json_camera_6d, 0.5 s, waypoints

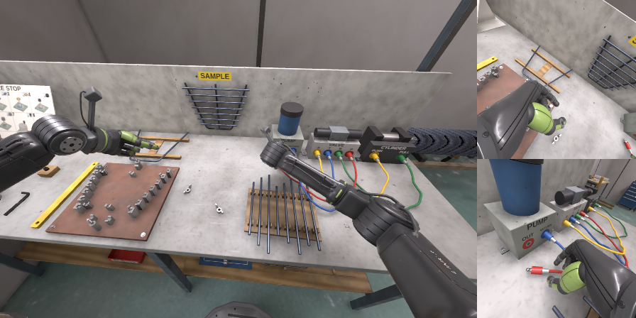R 175 28 719, -12 40 91, 95 -22 22, 14, tips 15 26 124, 15 67 125, 7 44 74, -10 40 66, -22 39 59. L -278 -44 561, 73 23 65, 60 24 -76, 14, tips 15 -26 125, 15 -67 125, 7 -43 74, -10 -40 66, -21 -39 60. Base. Camera 553, 0 -73 -69
{"right": {"position": [0.175, 0.028, 0.719], "rotation": [-0.287, -0.890, 0.354, 0.950, -0.218, 0.221], "gripper": 0.014, "thumb": [0.015, 0.026, 0.124], "index": [0.015, 0.067, 0.125], "middle": [0.007, 0.044, 0.074], "ring": [-0.010, 0.040, 0.066], "little": [-0.022, 0.039, 0.059]}, "left": {"position": [-0.278, -0.044, 0.561], "rotation": [0.331, -0.943, -0.041, 0.601, 0.244, -0.761], "gripper": 0.014, "thumb": [0.015, -0.026, 0.125], "index": [0.015, -0.067, 0.125], "middle": [0.007, -0.043, 0.074], "ring": [-0.010, -0.040, 0.066], "little": [-0.021, -0.039, 0.060]}, "base": [0.000, 0.000, 0.000]}

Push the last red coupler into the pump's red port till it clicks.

{"right": {"position": [0.169, 0.031, 0.744], "rotation": [-0.206, -0.907, 0.367, 0.971, -0.145, 0.188], "gripper": 0.010, "thumb": [0.015, 0.031, 0.124], "index": [0.015, 0.063, 0.125], "middle": [0.007, 0.044, 0.075], "ring": [-0.010, 0.040, 0.066], "little": [-0.021, 0.039, 0.059]}, "left": {"position": [-0.278, -0.044, 0.560], "rotation": [0.329, -0.944, -0.042, 0.603, 0.244, -0.760], "gripper": 0.014, "thumb": [0.015, -0.026, 0.125], "index": [0.015, -0.067, 0.125], "middle": [0.007, -0.043, 0.074], "ring": [-0.010, -0.040, 0.066], "little": [-0.022, -0.039, 0.058]}, "base": [0.000, 0.000, 0.000]}
